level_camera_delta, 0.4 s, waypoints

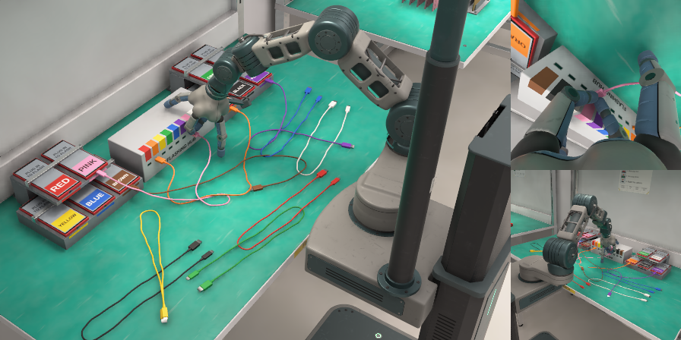R -168 1132 1523, -40 89 22, -55 -4 -83, 0, tips 0 -7 156, 99 0 155, 0 9 157, -98 0 156. Base. Camera 1201, 0 64 77, 100 0 0

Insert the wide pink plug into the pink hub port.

R501497501500500501514t500491502i525500483m500508501r475500483 B500500500
